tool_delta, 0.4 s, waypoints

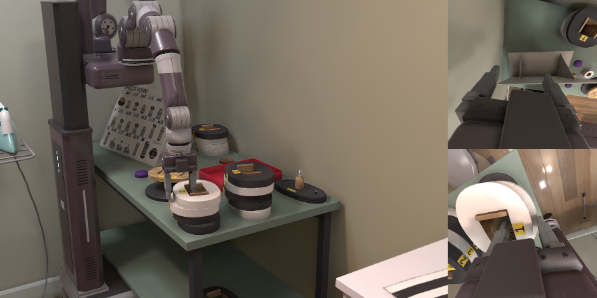R -131 554 1423, 0 100 0, -96 0 -27, 60. L -311 285 2333, -1 100 0, 51 1 -86, 94. Base. Camera 1366, 0 28 96, 100 1 0

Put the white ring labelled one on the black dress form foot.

R500500502500500500440 L500500500500500500500 B500500500
